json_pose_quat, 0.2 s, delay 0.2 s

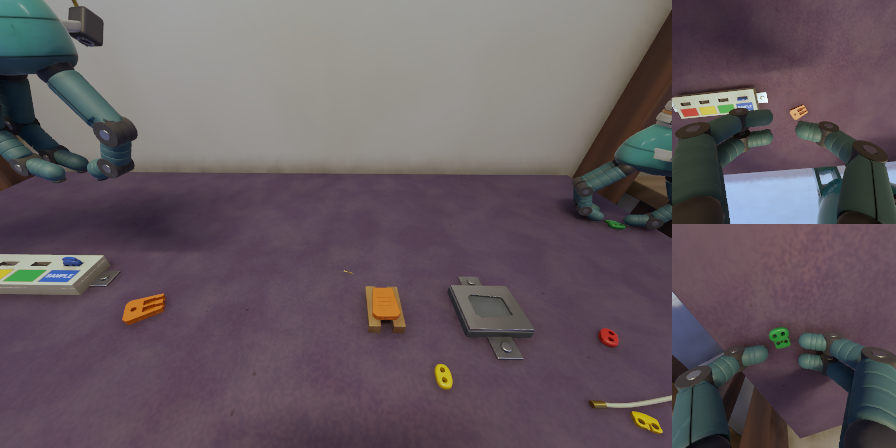R 533 -439 1, 0 5 -100, 43 90 5, 30, tips 0 -25 130, 12 22 131, -12 22 131. L 417 235 133, -1 0 -100, -17 -98 1, 22, tips 0 20 129, 12 -19 130, -12 -19 130. Base. Head 0 36. Camera 195 0 240, 81 0 -59, 0 -100 0
{"right": {"position": [0.533, -0.439, 0.001], "rotation": [0.006, -0.219, -0.975, -0.025], "gripper": 0.030, "thumb": [0.000, -0.025, 0.130], "index": [0.012, 0.022, 0.131], "middle": [-0.012, 0.022, 0.131]}, "left": {"position": [0.417, 0.235, 0.133], "rotation": [0.003, 0.996, -0.087, -0.006], "gripper": 0.022, "thumb": [0.000, 0.020, 0.129], "index": [0.012, -0.019, 0.130], "middle": [-0.012, -0.019, 0.130]}, "base": [0.000, 0.000, 0.000], "head": [0.001, 0.629]}

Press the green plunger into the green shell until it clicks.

{"right": {"position": [0.530, -0.439, 0.007], "rotation": [0.006, -0.035, -0.999, -0.024], "gripper": 0.029, "thumb": [0.000, -0.024, 0.130], "index": [0.012, 0.023, 0.131]}, "left": {"thumb": [0.000, 0.021, 0.128]}, "head": [0.000, 0.626]}
